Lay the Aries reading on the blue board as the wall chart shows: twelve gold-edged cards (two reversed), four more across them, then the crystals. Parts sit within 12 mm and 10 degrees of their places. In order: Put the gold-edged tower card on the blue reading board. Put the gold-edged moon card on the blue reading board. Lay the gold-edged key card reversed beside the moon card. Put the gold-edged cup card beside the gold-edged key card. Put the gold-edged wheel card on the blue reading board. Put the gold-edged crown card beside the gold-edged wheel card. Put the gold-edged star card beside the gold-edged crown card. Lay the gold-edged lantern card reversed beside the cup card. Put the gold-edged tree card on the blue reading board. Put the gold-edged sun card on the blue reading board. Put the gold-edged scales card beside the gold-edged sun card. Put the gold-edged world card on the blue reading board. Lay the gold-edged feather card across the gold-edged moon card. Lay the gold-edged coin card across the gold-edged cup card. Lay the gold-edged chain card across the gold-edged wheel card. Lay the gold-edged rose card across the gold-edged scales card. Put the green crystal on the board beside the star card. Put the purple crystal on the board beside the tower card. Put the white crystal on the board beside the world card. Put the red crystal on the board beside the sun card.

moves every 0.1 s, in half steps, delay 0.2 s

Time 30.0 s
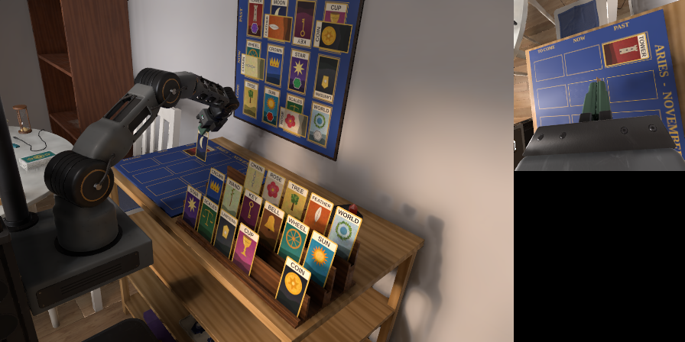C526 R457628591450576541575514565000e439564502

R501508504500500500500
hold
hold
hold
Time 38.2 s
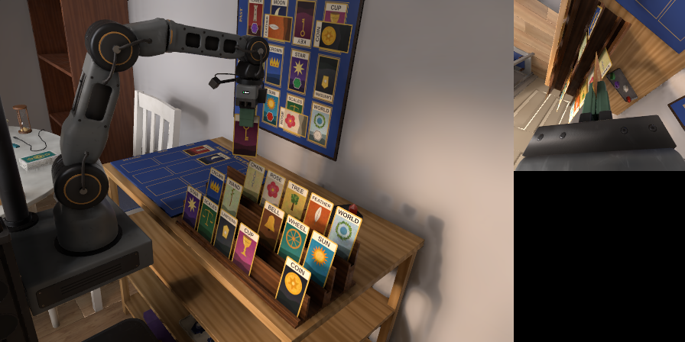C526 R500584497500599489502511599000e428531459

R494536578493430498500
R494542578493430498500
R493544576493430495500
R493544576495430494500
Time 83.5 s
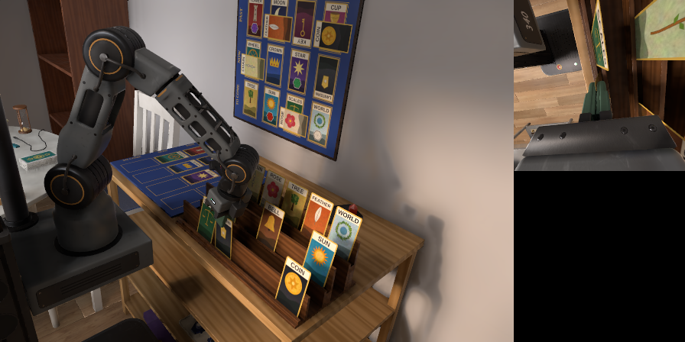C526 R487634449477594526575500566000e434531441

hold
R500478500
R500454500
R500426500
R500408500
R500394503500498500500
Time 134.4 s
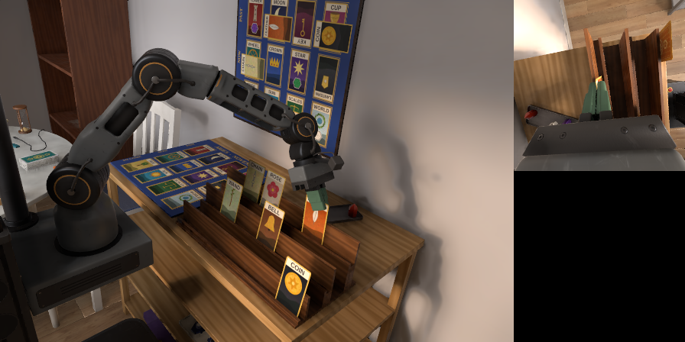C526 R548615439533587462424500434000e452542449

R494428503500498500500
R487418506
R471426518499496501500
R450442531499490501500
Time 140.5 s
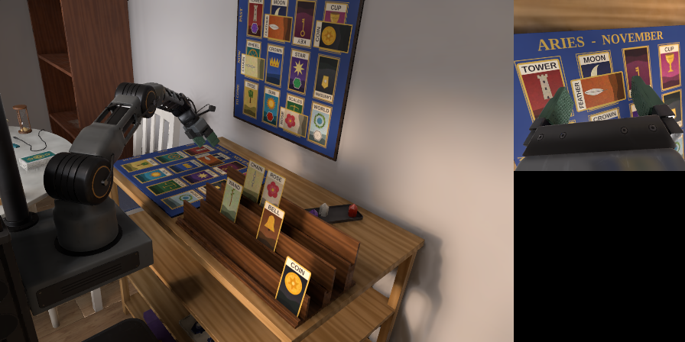C526 R464641597557581508559466427093e419573514

R518464388500546506500
R518464371498556507500
R522466365500564508500
R521468368502568509500
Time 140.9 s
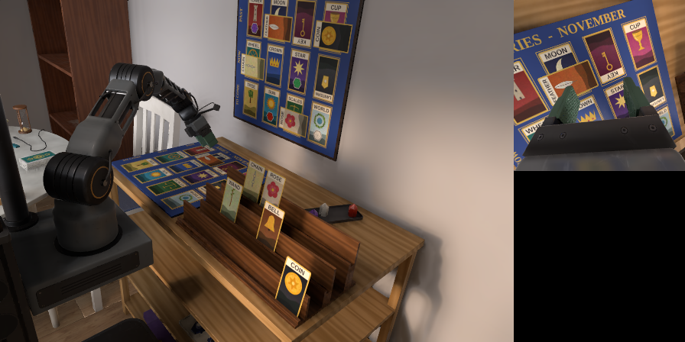C526 R468634575554584492536468412062e420557504

R521468374502572509500
R519468381502572509500
R519470386504572507500
R519470392507572507500
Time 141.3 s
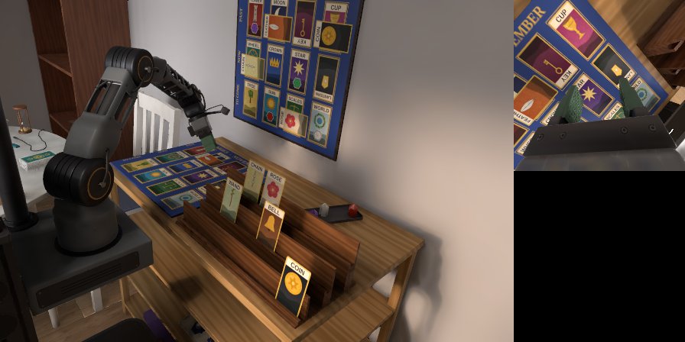C526 R472627549539587471492471404059e423546493

R518472398507572507500
R520472402505570506500
R519474408507570505500
R520474412508572503500
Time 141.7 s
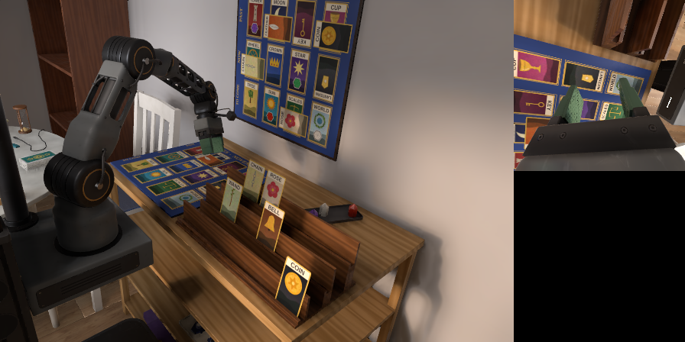C526 R476621528518590461448475419059e427539482

R520476415508572500500
R522478416508570500500
R520480418507568499500
R523482421507568499500
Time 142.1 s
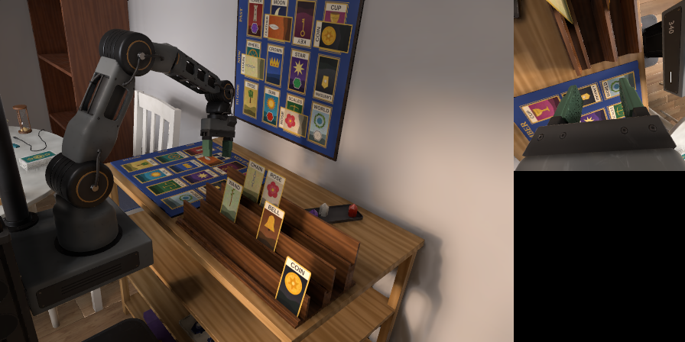C526 R480617510497593463414478453059e429535471

R523484423507568496500
R523486423507570496500
R525488424506570495500
R527492425506570495500
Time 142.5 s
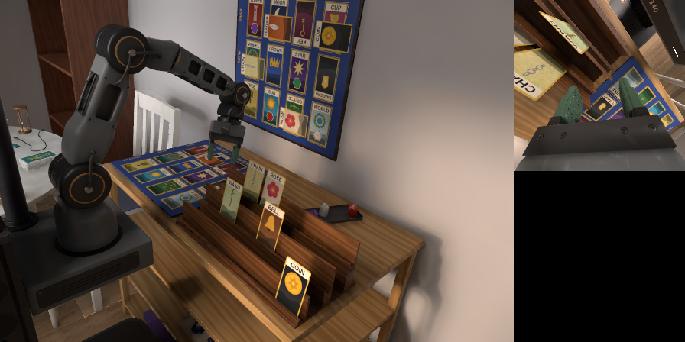C526 R484613493483595474402482499059e429532461

R528496426505568493500
R528498426505568493500
R531500427503568492500
R534502424502568490500
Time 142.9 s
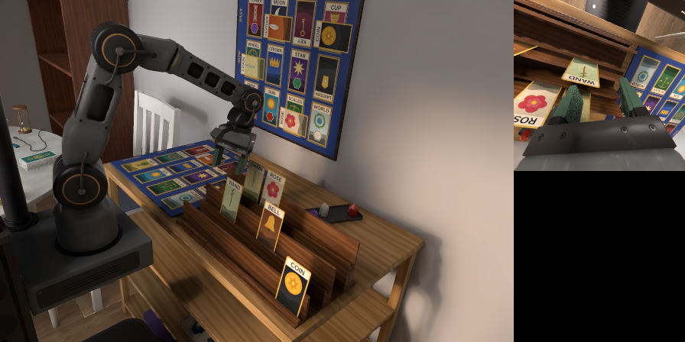C526 R490612478477597488413485546059e429530454

R534502424502568490500
R537504424500568492500
R538504423498568491500
R540506421498568491500
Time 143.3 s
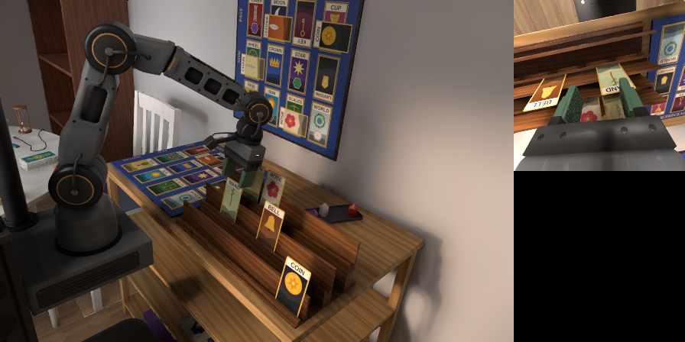C526 R497612462481598501445489583059e429530448

R540504419496570490500
R543504416495570491500
R547504415493568493500
R549506411493568493500
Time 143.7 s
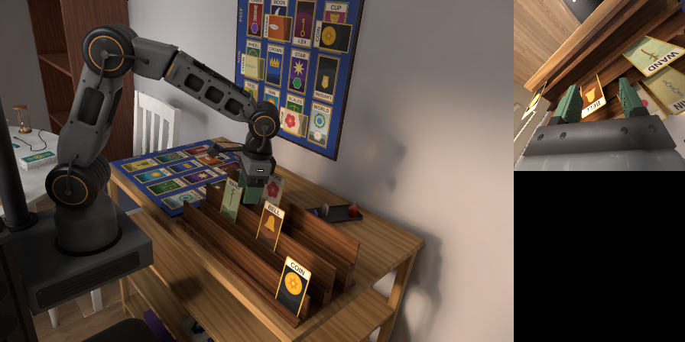C526 R506613445489599506491493599059e432531443

R552508405493570493500
R555510402492568494500
R558514400492566497500
R559516401492560497500
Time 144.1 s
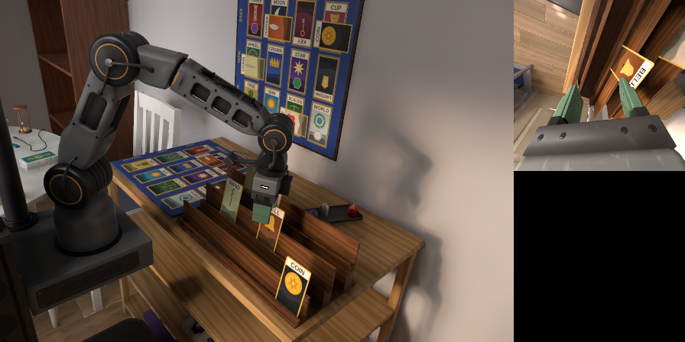C526 R516615425497600505539497592059e440534437

R553520412492550497500
R545524427495538497500
R534526448496526498500
R525524465497516500500
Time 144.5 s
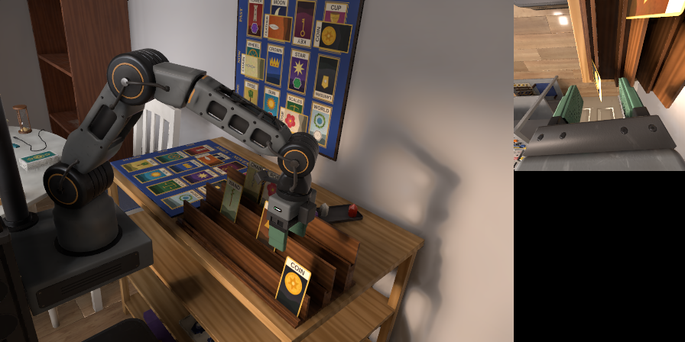C526 R527619407499600501570500571059e450542430

R512514484
R503506495499502499500
R500500500
hold
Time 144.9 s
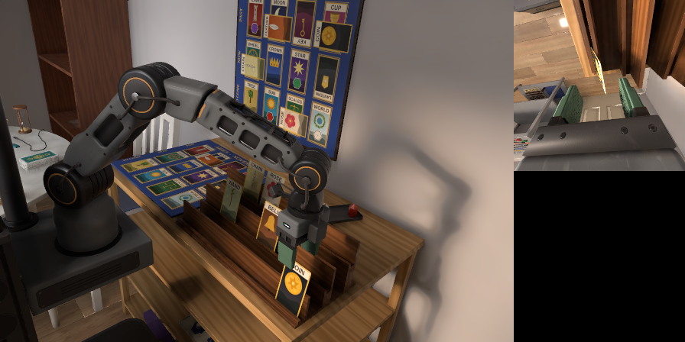C526 R530623402500600500576500565059e454545428

hold
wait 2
R501500501
hold
hold
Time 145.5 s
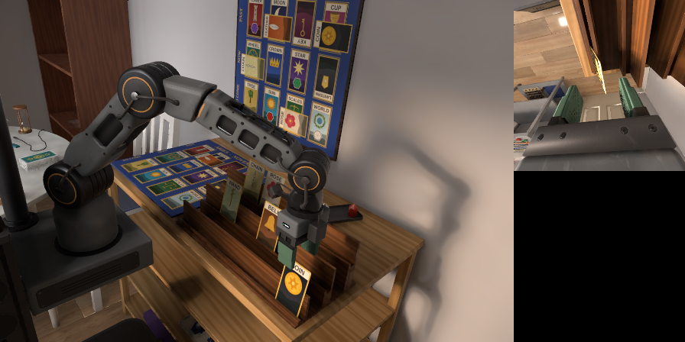C526 R530622402500600500576500566059e454545428

hold
R500524500500500500460
R500550500500500500460
R496560498500500500460
R493550495500500500500
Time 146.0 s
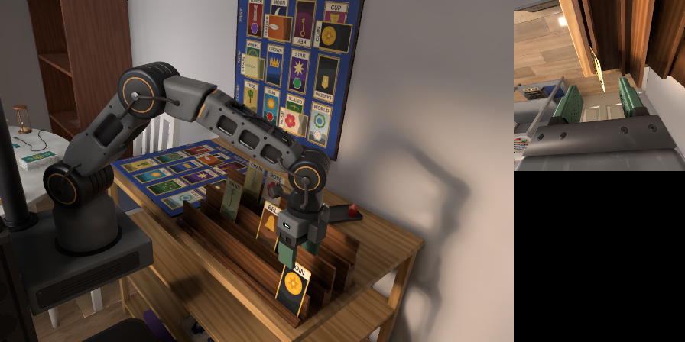C526 R530626402500600500576500566059e455546427

R491532492500500500460
R492518491500500500460
R492506494500500500464
hold
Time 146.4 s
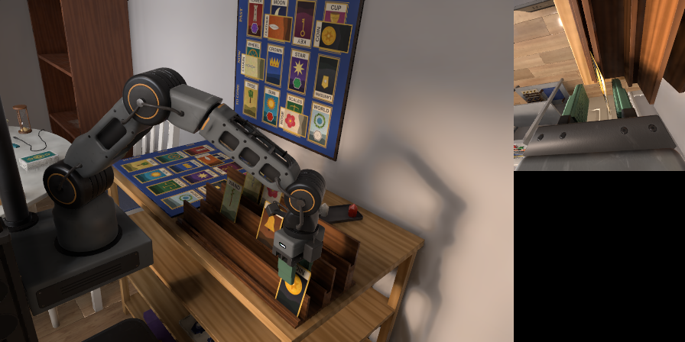C526 R529635401500600500575500566031e456548426

R499500499
hold
hold
hold
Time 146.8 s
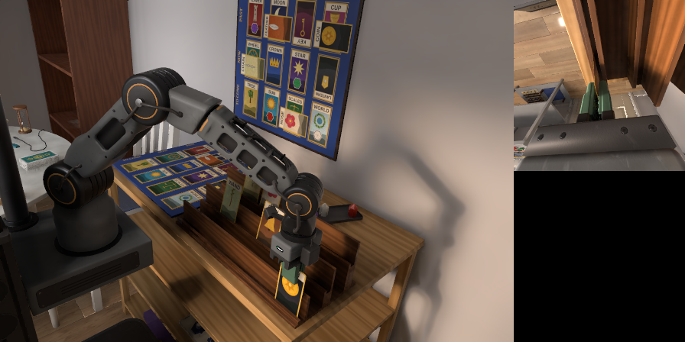C526 R528635401500600500575500566000e456547426

hold
hold
R500478500
R500452500
R499422501
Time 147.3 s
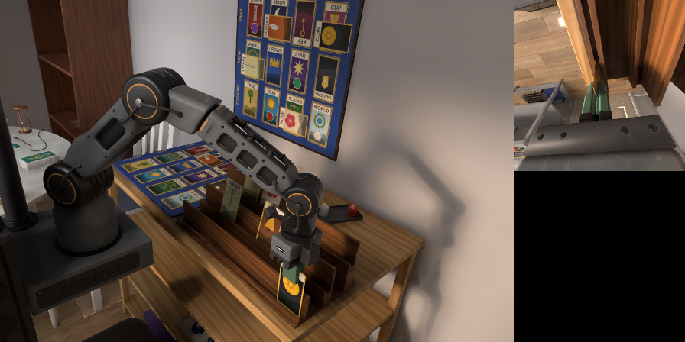C526 R528634401500600500575500566000e456547426

R500406506
R498402518500496500500
R494408538499494501500
R488422567497488503500
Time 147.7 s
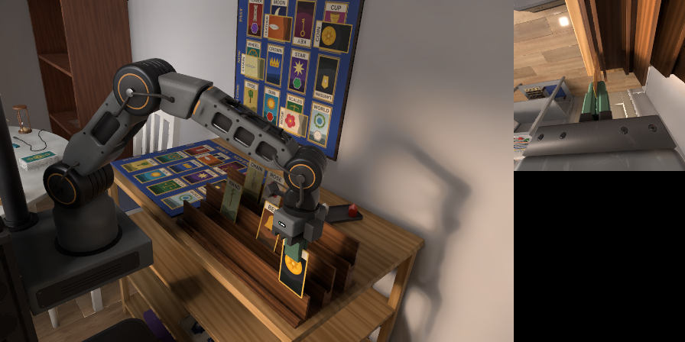C526 R528616402500600500575500566000e450542429

R484436593497480505500
R480444612497472505500
R478446622494468505500
R476448626494466505500
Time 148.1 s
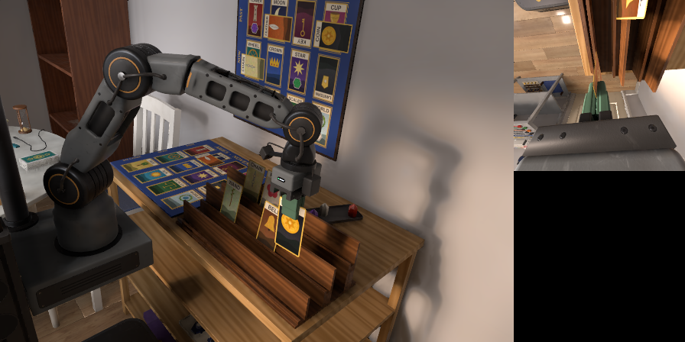C526 R525601420498600497565504576000e444536437

R476450626494462505500
R477454628491458505500
R476458629491454505500
R477464630491452505500
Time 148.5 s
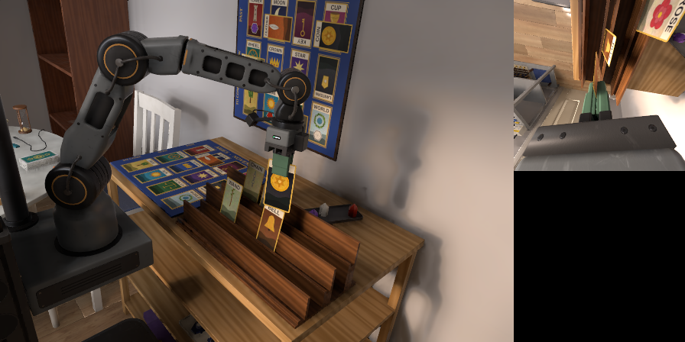C526 R520591446496599491543510590000e437533446

R479468632490450504500
R477476633489450502500
R478484635490450501500
R478490635490450501500
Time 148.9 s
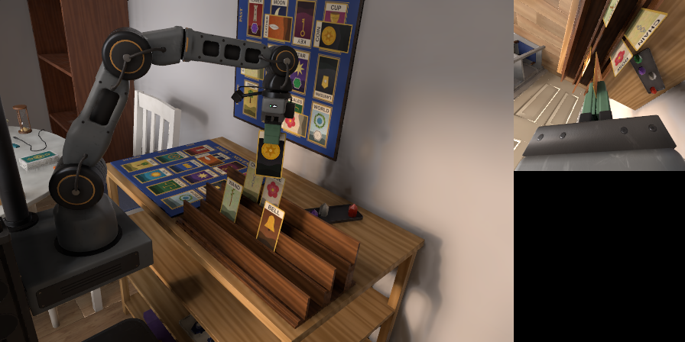C526 R516585470498598483513517598000e436533452

R480496633489450499500
R482506626490454498500
R482520618492460497500
R484548605493466498500
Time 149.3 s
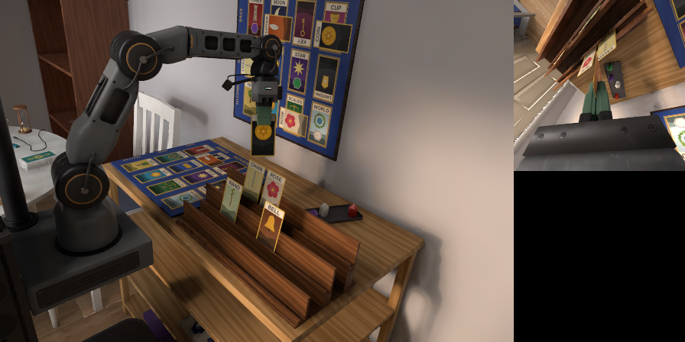C526 R511583501507596474475527593000e437536466

R486574598495468497500
R486594593496472498500
R487602590497474497500
R487606587497476497500
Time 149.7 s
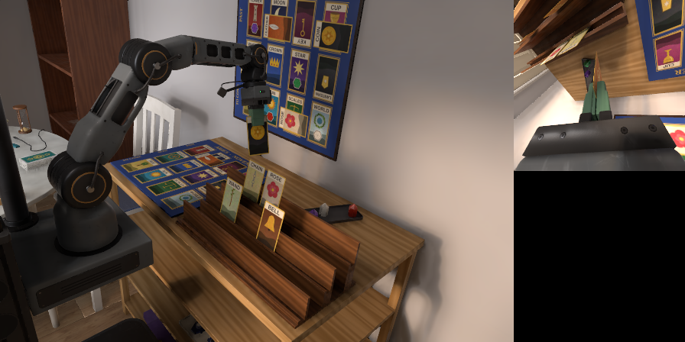C526 R508596522515595472454531583000e439542477

R487606587497478497500
R487602581497482497500
R489596574497486497500
R493584555499490499500
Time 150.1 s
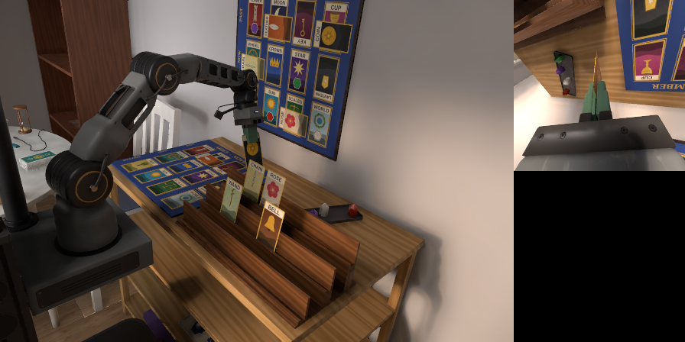C526 R505618540521594472443535574000e441553490

R495574537
R499558520501496499500
R499540511
R498520504
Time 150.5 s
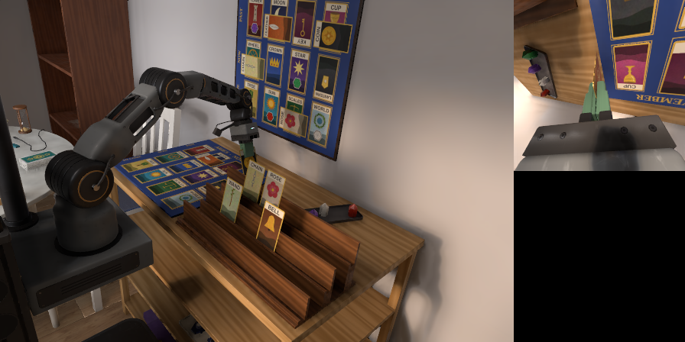C526 R503634549523593472439536571000e443562497

hold
hold
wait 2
R499500501497500497540
R497502505493500495540
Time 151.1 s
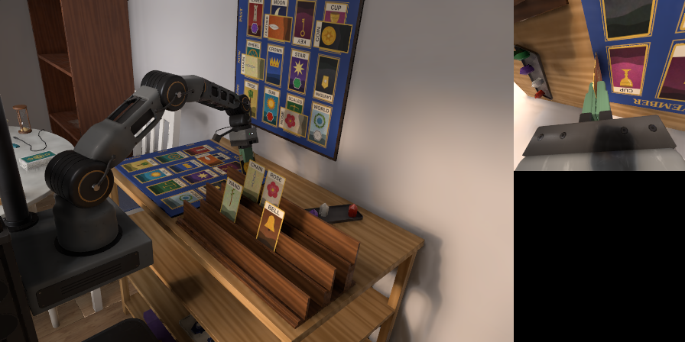C526 R503637549524593473439536571000e443563498

R495502507492500494540
R495502507493500495540
R493502507496500496540
R492502509499500499540
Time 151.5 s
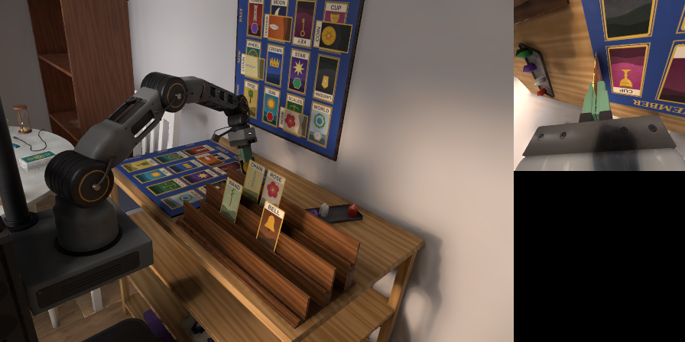C526 R502637550527591469440541569006e443565500

R489504512500500500540
R488508513500500500540
R485514516500500500540
R486518518500500500540
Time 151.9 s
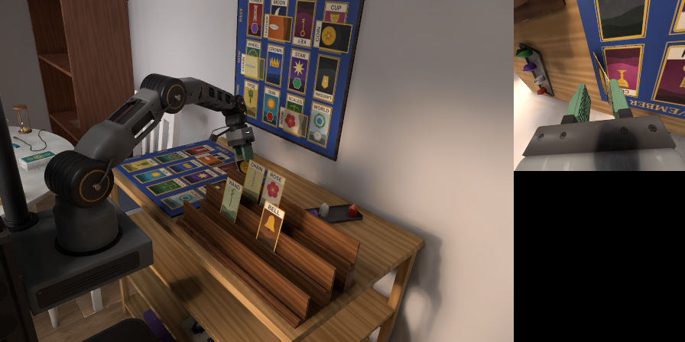C526 R500638553528591468441542568042e442566501

R486524518500500500540
R488528513500500500533
R489532512
R489532512
